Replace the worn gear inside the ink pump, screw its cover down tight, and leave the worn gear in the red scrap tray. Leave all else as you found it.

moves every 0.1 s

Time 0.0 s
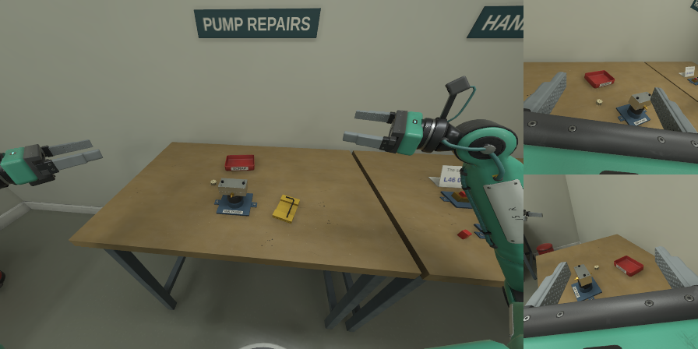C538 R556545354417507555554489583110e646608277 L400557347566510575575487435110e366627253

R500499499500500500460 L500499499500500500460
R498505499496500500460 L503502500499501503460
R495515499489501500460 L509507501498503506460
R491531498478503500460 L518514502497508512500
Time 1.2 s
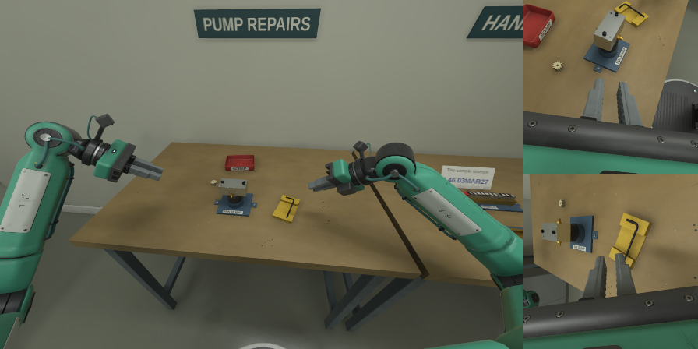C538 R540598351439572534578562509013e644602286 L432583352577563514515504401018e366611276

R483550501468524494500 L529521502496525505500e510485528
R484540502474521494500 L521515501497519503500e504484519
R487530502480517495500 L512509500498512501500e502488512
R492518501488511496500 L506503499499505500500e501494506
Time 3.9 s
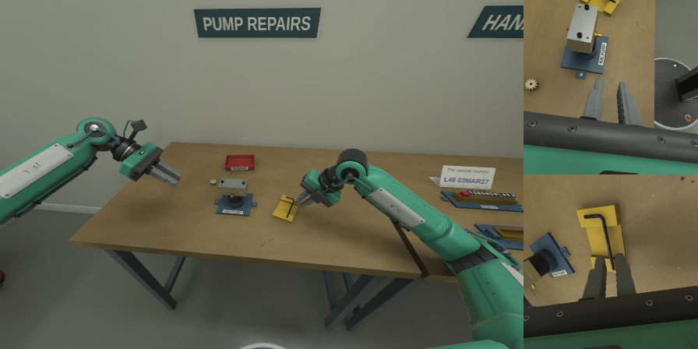C538 R534615352455587521579550464013e631608299 L440589352575566493490500400018e354577277

hold
R500499499e503494501
Re510481502
Re514471503
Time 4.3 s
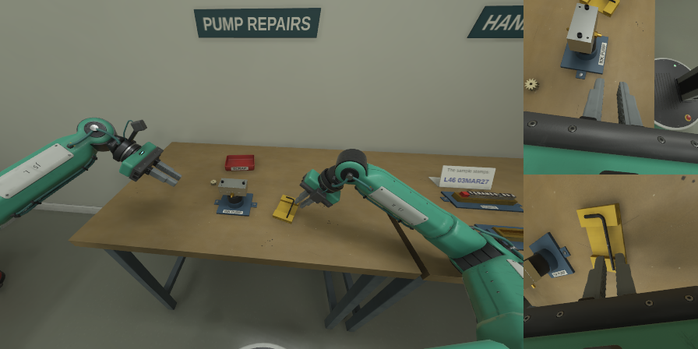C538 R534615352455587521579550464013e633605299 L440589352575566493490500400018e354577277

Re515466503
Re513468502
Re511469502
Re509471502
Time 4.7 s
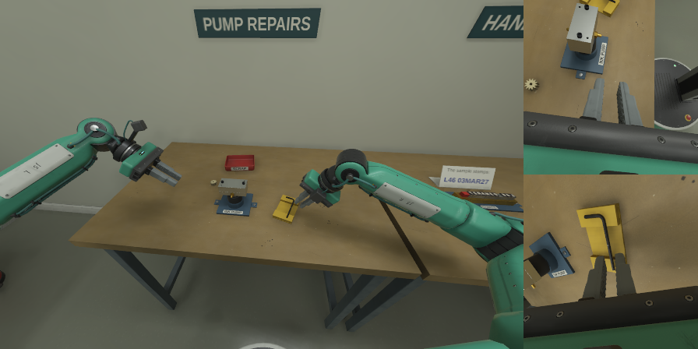C538 R534615352455587521579550464013e639591300 L440589352575566493490500400018e354577277

Re508471502
Re506473502
hold
hold
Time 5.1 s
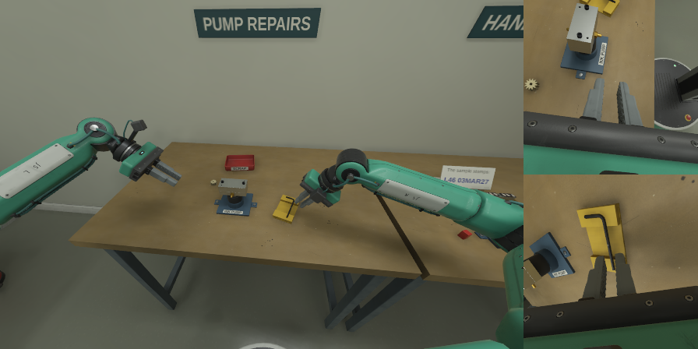C538 R534615352455587521579550464013e641581300 L440589352575566493490500400018e354577277

hold
R495508502e496501505
R489517504
R487520505
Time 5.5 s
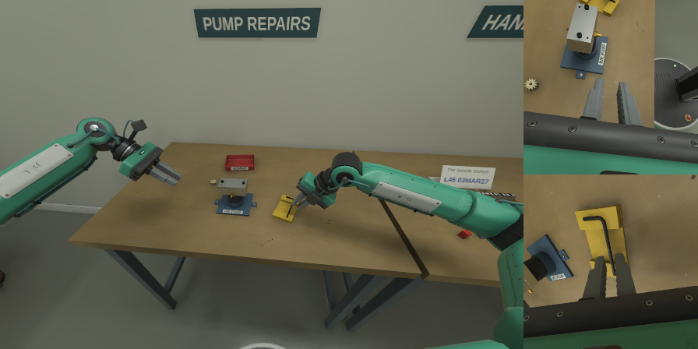C538 R531619354455587521579550464013e640582302 L440589352575566493491500400018e354577277

R488518504
R491515503 L501499499
R493511502
R497506501
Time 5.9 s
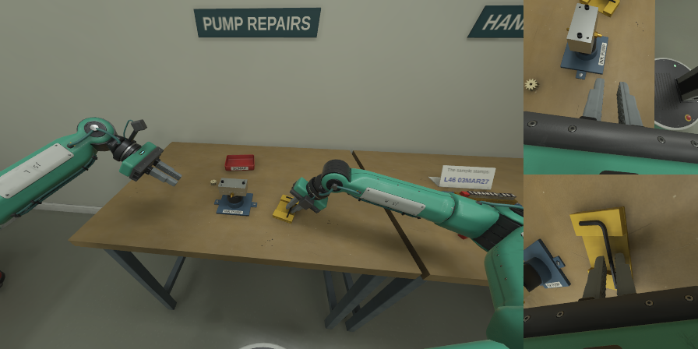C538 R527625355455587521579550464012e637585304 L440589352575566493491500400018e354577277

R499502500
hold
hold
R500500499500500500488
hold
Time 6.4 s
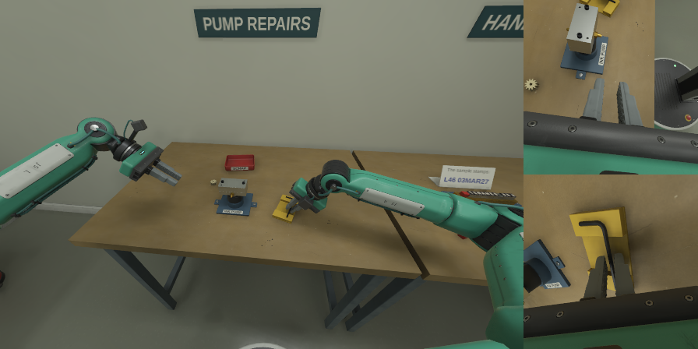C538 R527626355455587521579550464004e636586305 L440589352575566493490500400018e354577278

hold
hold
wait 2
R500485500
R498471500503497500500
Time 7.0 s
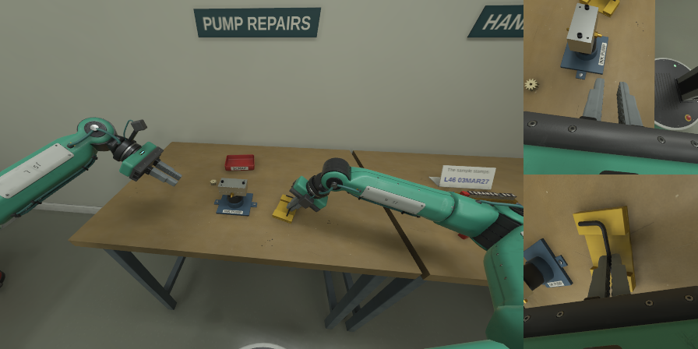C538 R527622355455587521579550464004e636585305 L440589352575566493490500400018e354577277

R489463503512487496500
R479465506522476492500
R471471509530469488500
R468477510533466485500e477486524
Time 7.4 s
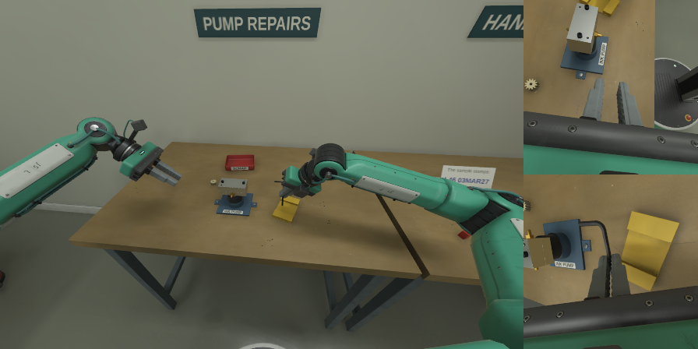C538 R518609358456583533590543511004e631580312 L440589352575566493490500400018e354577277

R468479510534465482500
R468479510534466481500
R468480509534467479500
R468479509534468477500
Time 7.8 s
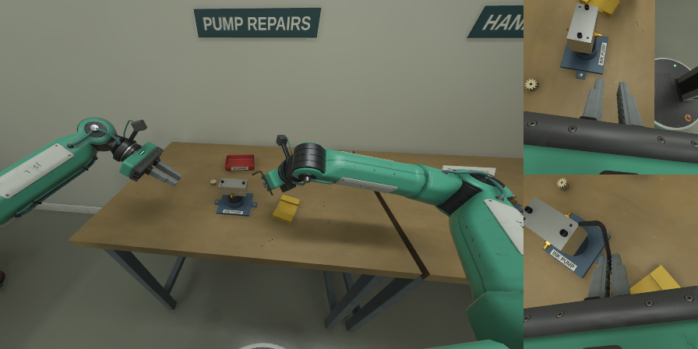C538 R505601363458575552576498565004e620574321 L440589352575566493490500400018e354577277

R468478509533469474500e469473521
R468479510532471473500
R468478510532472471500
R469479509532474469500
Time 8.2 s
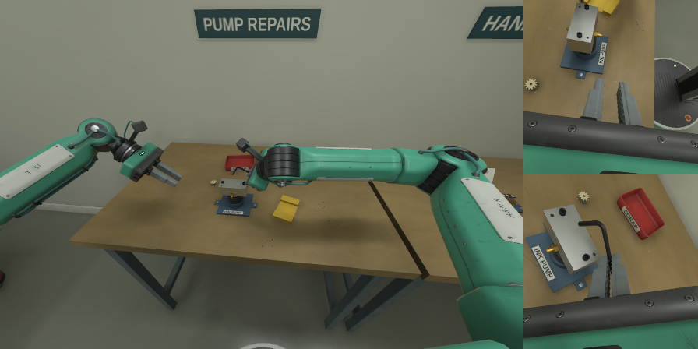C538 R491593368461563567532441574004e607563330 L440590352575566493490500400018e354577277

R469478509532475468500e463462512
R470480508530478468500
R478490506522484475500
R487501503514490484500
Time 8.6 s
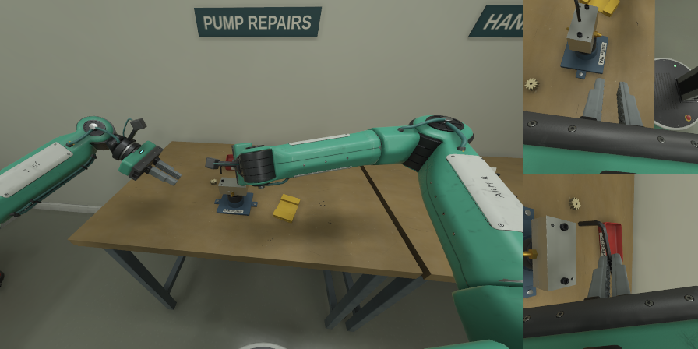C538 R480587371464551578484414549004e593547334 L440588352575565493491500400018e355577278

R496505501506495493500
hold
R501499499500500500500
hold
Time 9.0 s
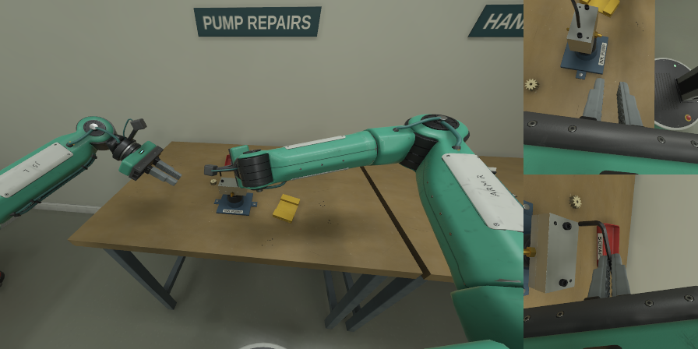C538 R479588371464550579479413545004e591547334 L440588352575566493490500400018e354577277

hold
R502501500
R503503500
R502505500
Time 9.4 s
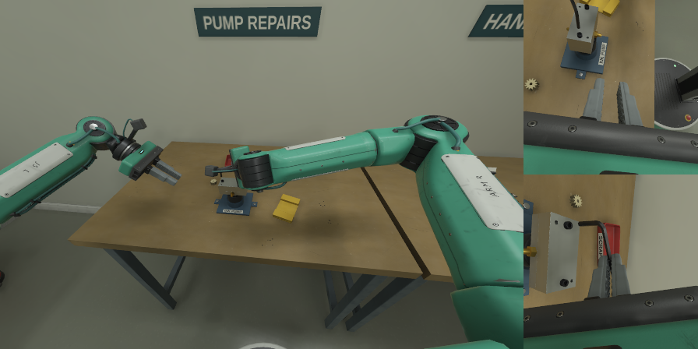C538 R479589372464550579479413545004e591547334 L440588352575566493491500400018e354577277

R501506499
R501506499
R501506499
R501504499
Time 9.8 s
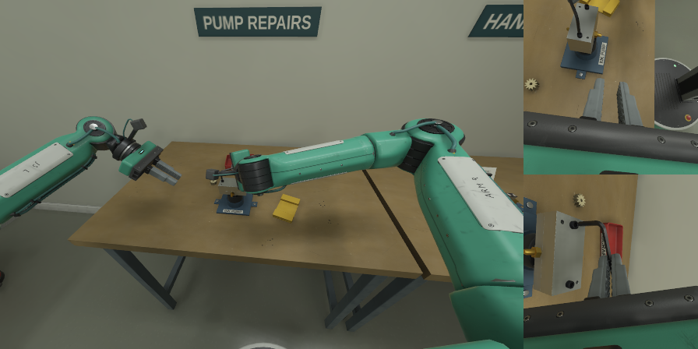C538 R479591372464550579479413545004e591549334 L440588352575566493490500400018e354577277

R501503499
R501502499
R501502499
R501502499
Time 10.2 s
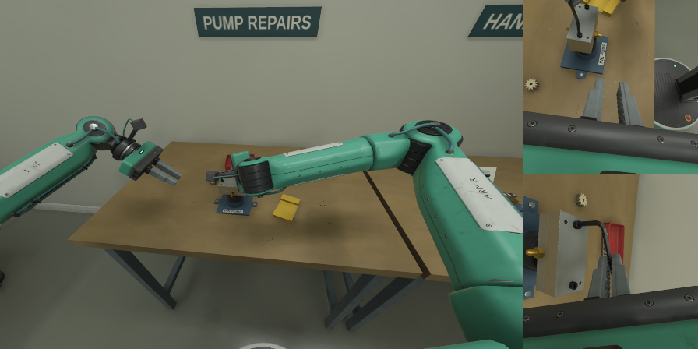C538 R479593372464550579480413545004e591550335 L440588352575566493490500400018e354577277

R501502499
R501502499
hold
hold
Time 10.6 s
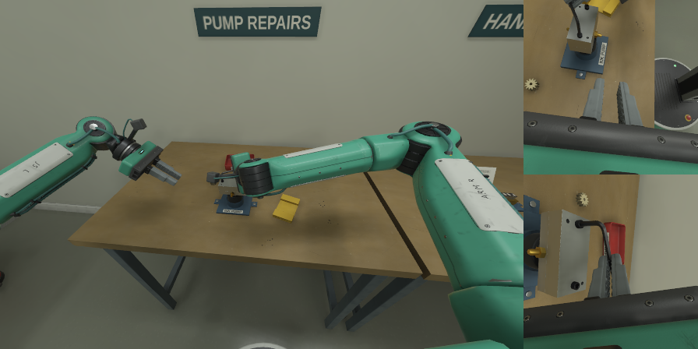C538 R479593372464550579480413545004e591551335 L440588352575566493491500400018e354577277

hold
R499499502500492500500
R497499505500483500500
R495499506500479500500e522499493
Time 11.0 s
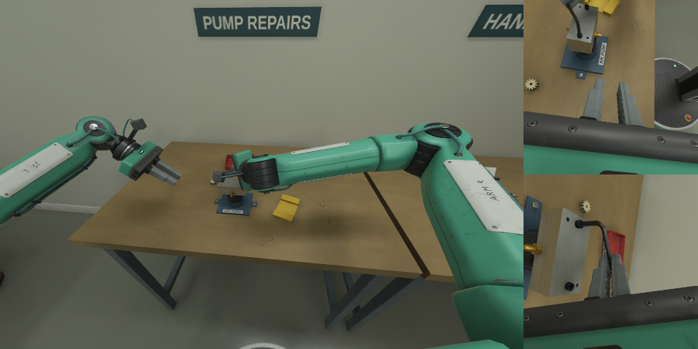C538 R478594373452550572473413542004e595551333 L440588352575566493490500400018e354577277

R495499505500480500500e519495493
R494499505500480499500
R494500504500480500500
R494499504500480500500
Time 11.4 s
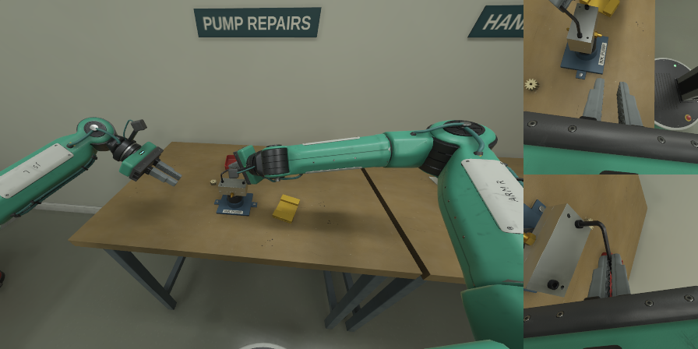C538 R476594376433550555462414533004e602549330 L440589352575566493490500400018e354577277

R493500503501480500500
R492500502501480499500e489461496
R491500500501480499500e471437493
R491500500501482499500e447416486
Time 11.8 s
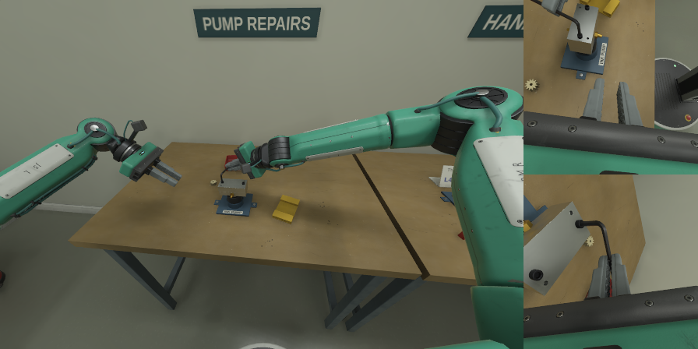C538 R472595377420550533455413520004e598533328 L440589352575566493490500400018e354577277

R493499501501486500500e435421482
R495498501501486499500e440447486
R494498501501484499500e455476494
R494499500500484499500e471496502
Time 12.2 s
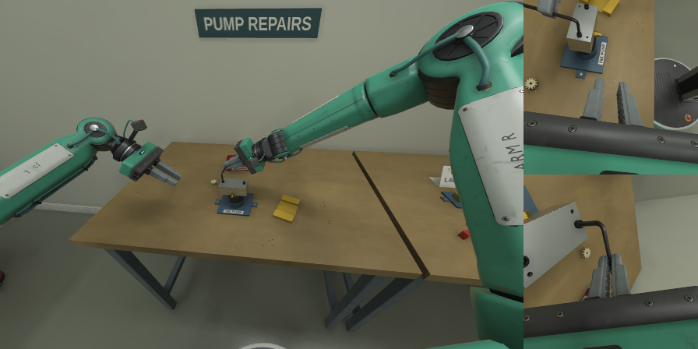C538 R470594378415550515451413509004e576509323 L440589352575565493490500400018e354577277

R497500500500490499500e486504504
hold
R501499499
hold
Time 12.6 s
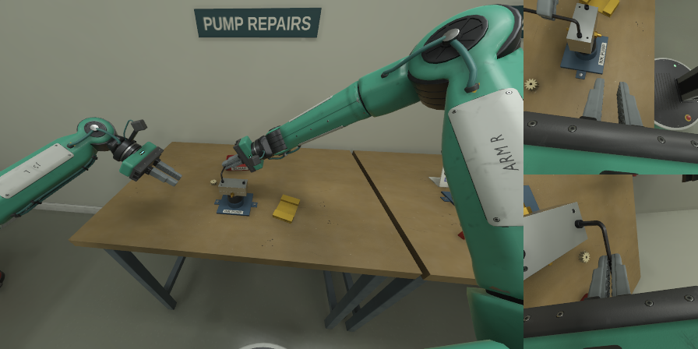C538 R469594378414550510450414506004e573510323 L440589352575566493490500400018e354577277

R501499499500501500500
R503498499500504500500
R504495499500507500500e513503501
R505487499500507500500e513498497
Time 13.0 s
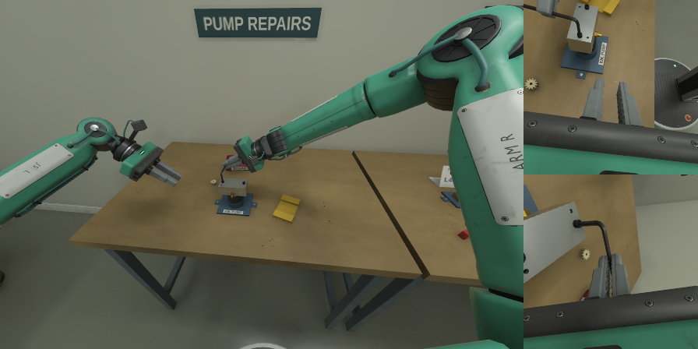C538 R470593378415550515450414509004e576510323 L440589352575565493491500400018e354577277

R508483497499507498500e507488491
R516487495498514495500e509482486
R523495492497523493500
R529500490498529494500
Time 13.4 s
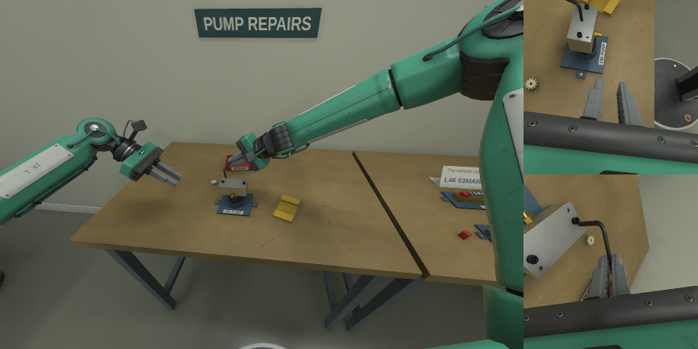C538 R477589376425557534448418524004e583505318 L440589352575565493490500400018e354577277

R532501490499531495500e557540509
R536500491500532498500e547545510
R534497491503531501500e528532506
R531496490506531503500
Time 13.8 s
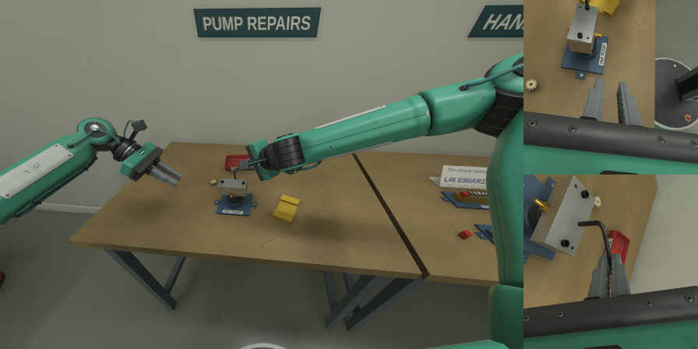C538 R490589372448557563463418543004e602520321 L440589352575566493490500400018e354577277

R528498491508528505500
R521504494507520505500
R514510497504512504500
hold
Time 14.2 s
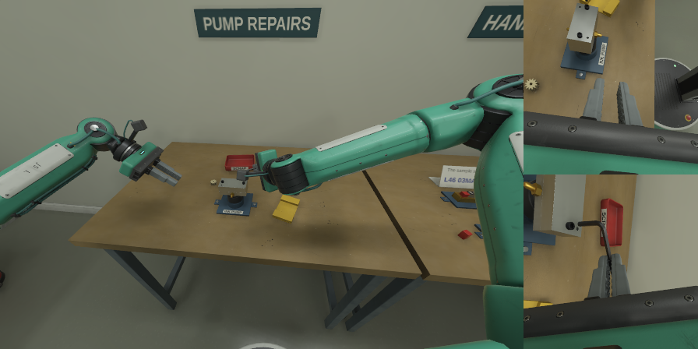C538 R498591370463549579480413545004e604528324 L440589352575566493491500400018e354577277

R502503498501502500500
hold
hold
hold
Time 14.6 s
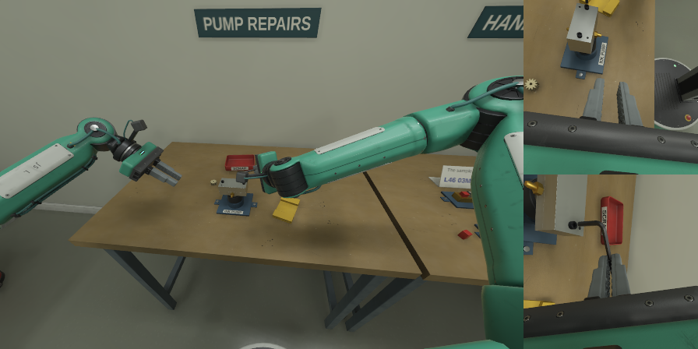C538 R498591370464549580480413544004e604529324 L440589352575566493490500400018e354577277

Re505514503
Re510530506
Re512539507
Re512539506
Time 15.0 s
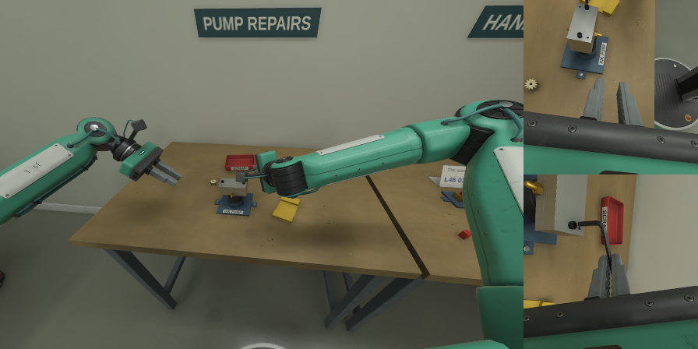C538 R498591370464549579479413545004e607538326 L440589352575566493491500400018e354577277

Re509540505
Re508540504
Re506540503
Re504539502
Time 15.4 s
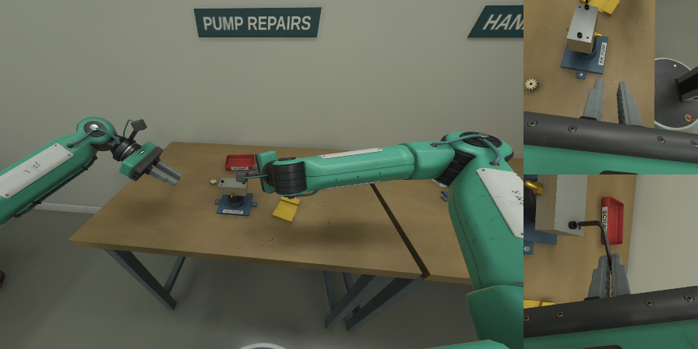C538 R498591370464549579479413545004e610553328 L440589352575566493491500400018e354577277

Re501538502
hold
Re501511500
hold
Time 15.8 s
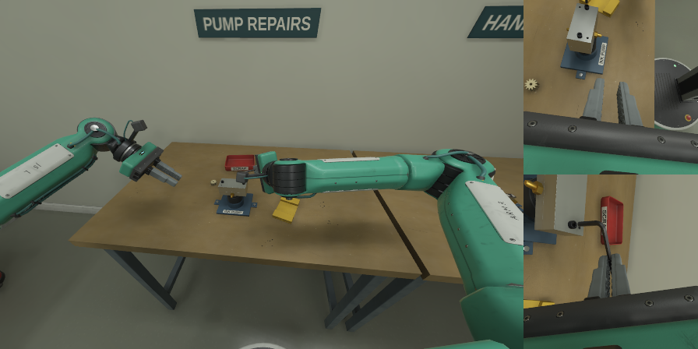C538 R498591370464549579479413544004e611564328 L440589352575566493490500400018e354577277

hold
hold
R501501500500499500500
R501503500
R501503500
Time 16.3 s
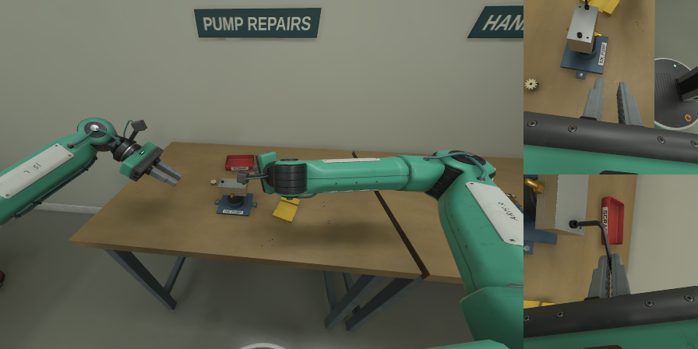C538 R498592370463549579479413544004e611565328 L440589352575566493490500400018e354577277

R501502499500500501500
R501502499
R501502498
R501503499
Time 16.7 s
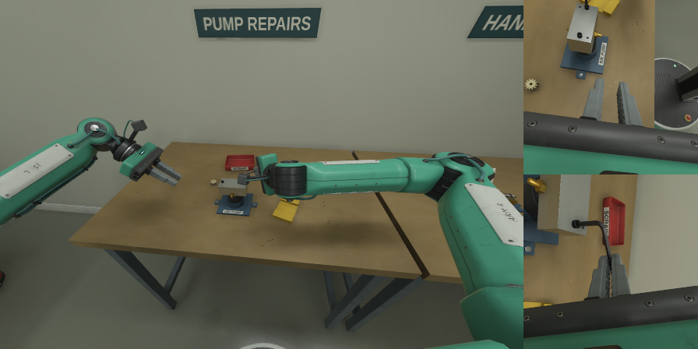C538 R498593370463549579480413544004e611566327 L440589352575566493490500400018e354577277

R501503499
hold
hold
hold
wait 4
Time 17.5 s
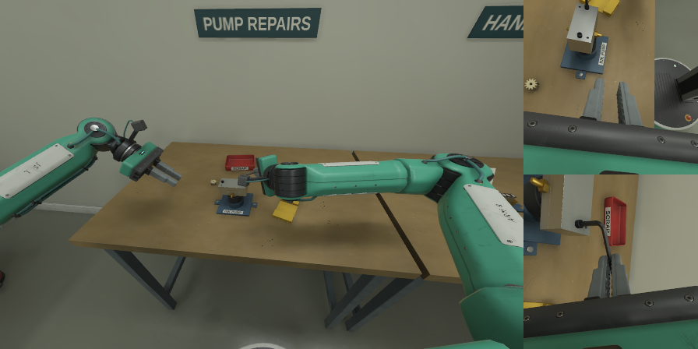C538 R498594370463549579480413544004e611567327 L440589352575566493490500400018e354577277

R500499502500492500500
R497499505500484500500
R496499506500480500500
R496499506501479499500
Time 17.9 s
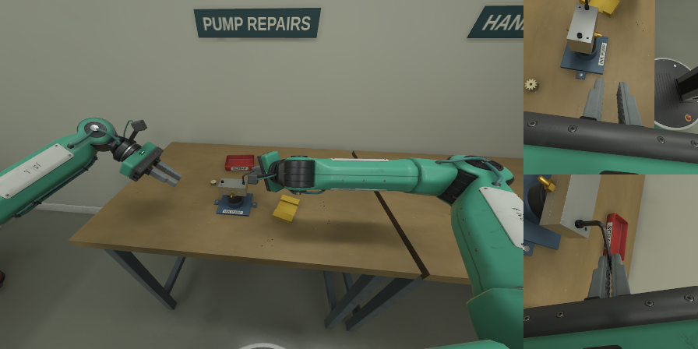C538 R496594372446549569470413539004e617566324 L440589352575566493490500400018e354577277

R495499506501480499500
R495499505501480500500e510484494 Le501500502
R494499504501480500500e505479496
R494499504500480499500
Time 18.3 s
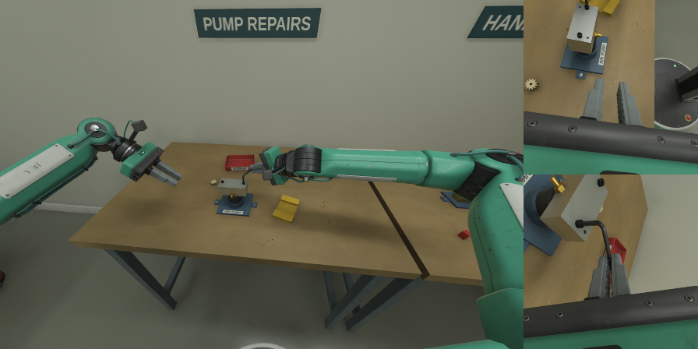C538 R493595375428549550460413529004e622560321 L440589352575566493490500400018e354577277

R494499503500482499500
R495499502501484500500
R495499503502485500500e494493503
R495499503501486500500e496520505
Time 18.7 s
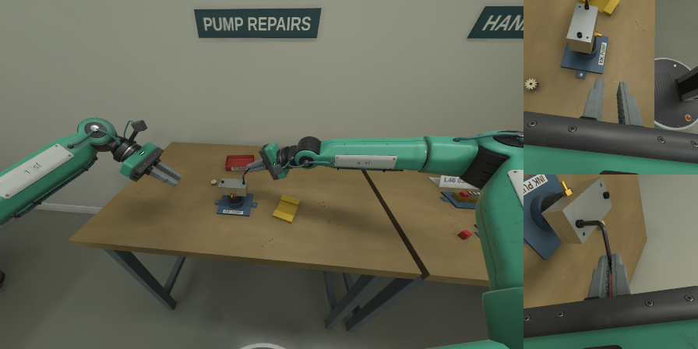C538 R491594376419549531454413518004e620550321 L440589352575566493490500400018e354577277

R494500503501485500500e495541507
R494500502501483500500e492546508 Le502502503
R493500502501482500500e488540508
R496499501501488500500
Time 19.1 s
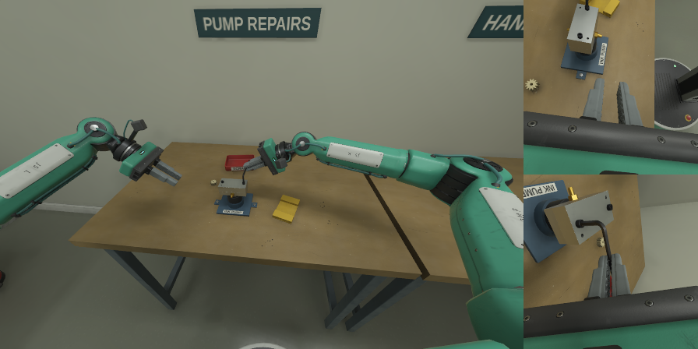C538 R487595376413549510452413507004e617567324 L440590352575566493490500400018e354578277

R499499500501495500500
hold
hold
R503497500501504500500 L504500501504504502500
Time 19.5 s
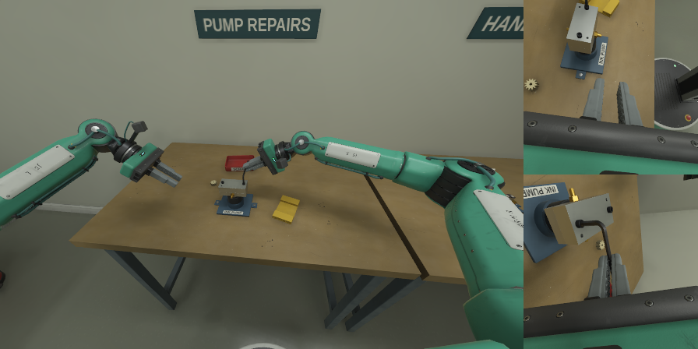C538 R487595376413549509452413506004e616569325 L440590352575566493490500400018e354577277

R505495500500508500500 L508501502510509505500
R506488499497509500500 L515503505518518509500
R507483498491508500500 L519505507525525513500
R511491494479514499500 L523506509528531515500
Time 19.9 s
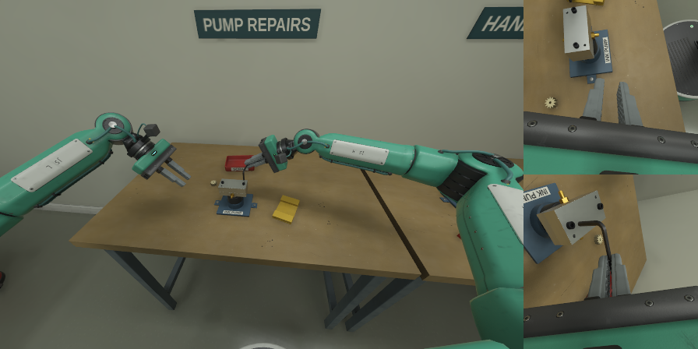C538 R489590376415550516453414520004e618563323 L446592355563577493461524411018e358577284

R516502490468521499500 L524506510528534516500
R519506488462525500500e510473491 L525505510525537517500
R520507488462527500500 L524505510523539518500e530487535
R520508488462529500500 L524505510520540518500
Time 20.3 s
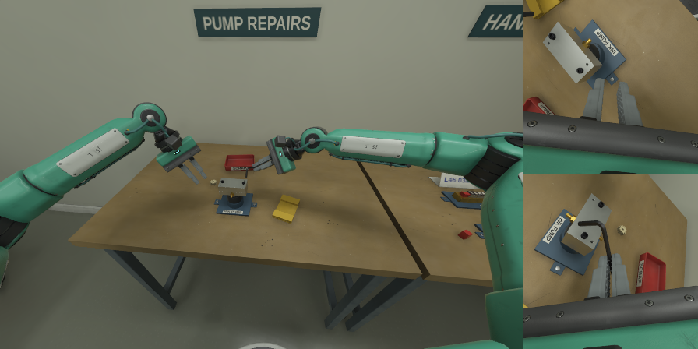C538 R497593372421559517471440575004e622550319 L456594359539592496416533457018e369573298

R519507488463530500500 L523504510518541518500
R519508488464531500500 L523505510514542518500
R519508488465532500500 L522504510511542518500
R519508488466533500500e501471490 L520503508508538516500
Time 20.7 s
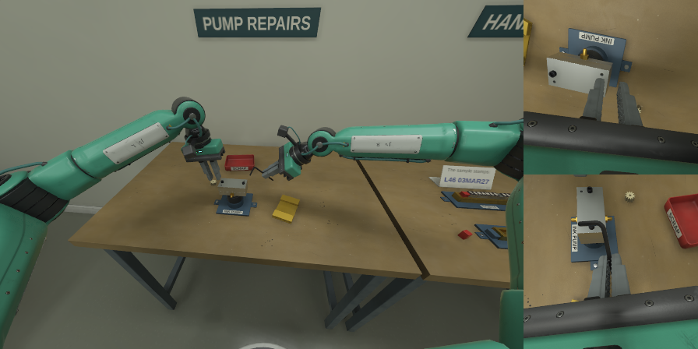C538 R505597367429568518512487598004e624540315 L465596364512599498402512518018e384567310

R519507488467534501500e498470490 L517502506505532513500e528481517
R518507488468536501500 L510501504503522509500e519480511
R518507489469536500500 L505500502501511505500e510484505
R518507488470537500500e502488493 L501500500501504502500
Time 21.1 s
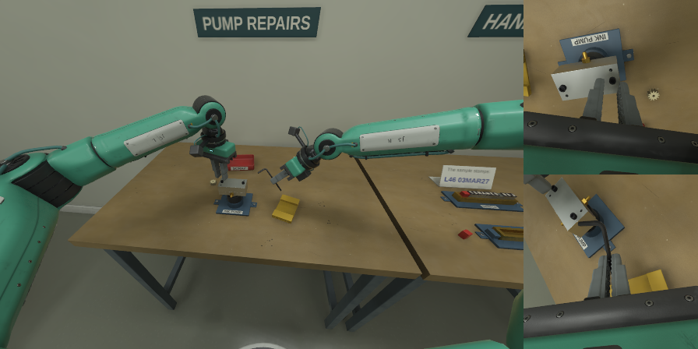C538 R513599363438576519558529576004e624526310 L469596366500600500410500544018e392559316

R519508488471538501500e508501494
R520508488472539501500e512509495
R519508489474540501500e510508495
R519507489475540501500e510508495
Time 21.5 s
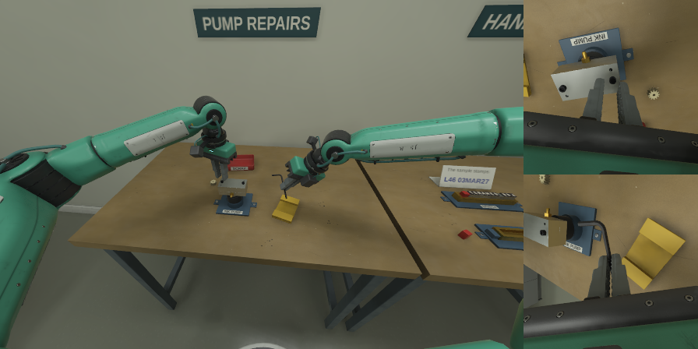C538 R521603358448583520585549518004e628528307 L469597366500600500411500545018e392558315

R518509488476540502500e507506496
R516518490480535502500e506512500
R512529492485528501500e505520505
R507532495492516500500e503526508
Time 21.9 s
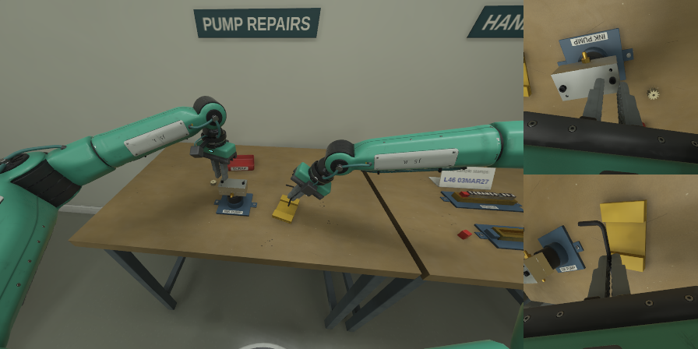C538 R527613355456587520581549467004e632533306 L469597366500600501410500545018e392559316

R502528498497507500500
R500516499
hold
R499499498
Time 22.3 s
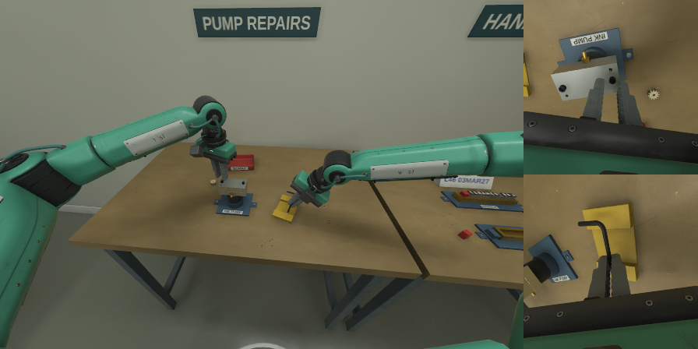C538 R528618355456588520580548464004e632538308 L469597366500600500410500545018e392559315

hold
R499501499 L499500499
R499508500 L499506499
R498516500 L498512499
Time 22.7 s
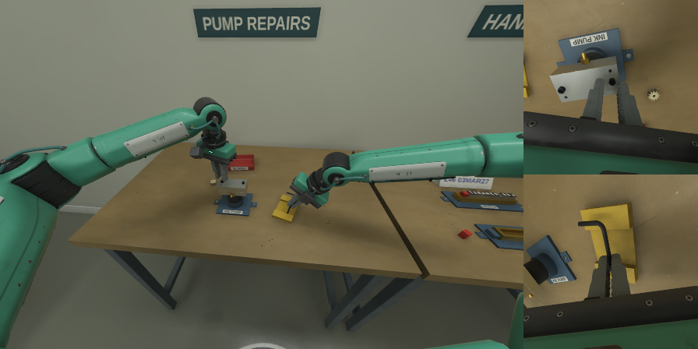C538 R527621355456588520580548464004e631538308 L469598366500600500410500545018e392559316

R498517500 L498514500
R499513499 L499512500
R500506499 L499506499
L499502498499500500500
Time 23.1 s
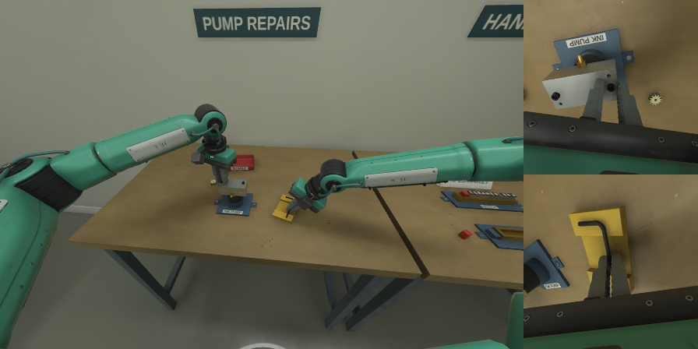C538 R527626355456587520580548464004e630541310 L469602366500600501410500545018e391561315

hold
hold
R499499500500500500510 L499500498500476500482
R499499500500500500505 L499499498500451500500
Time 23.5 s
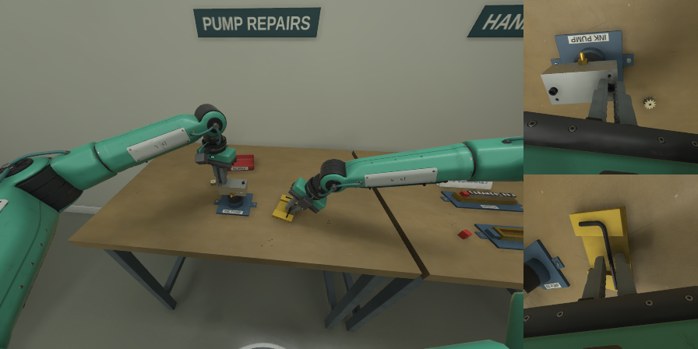C538 R527626355456587520580549464013e631541310 L469602366500600500403500524009e391561315

L500499499499438500500
L500499499499437500500
R499499499 L500499499500437500500
L499499499500437500500
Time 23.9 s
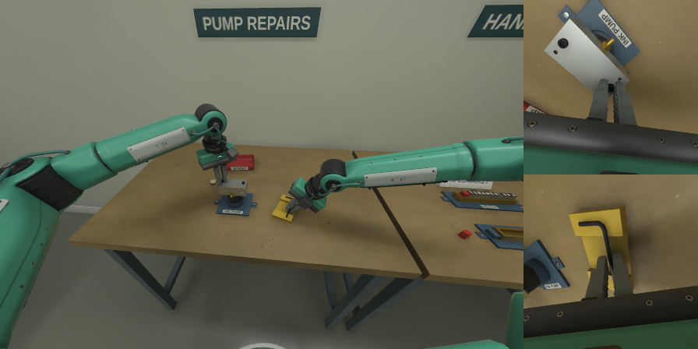C538 R527626355456587520580548464008e630541310 L469602366500600500421500439008e391561315

L499499499500438500500
L499499498500438500500
L499499498500437500500
L499499498500437500500
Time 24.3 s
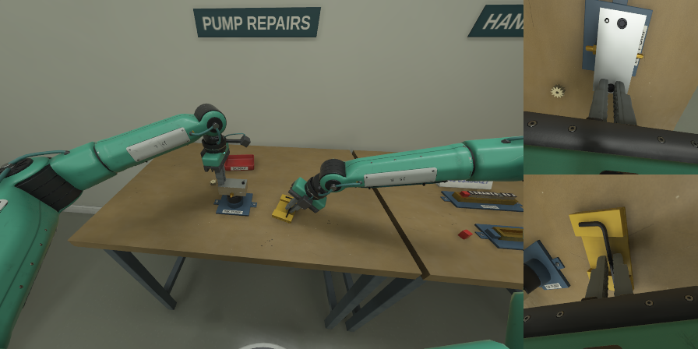C538 R527626355456587520580548464008e630541310 L469602366500600500499500400008e391561315

L499499498500438500500
L499498498499438500500
L499498498499438500500e502497501
L499498498499438500500
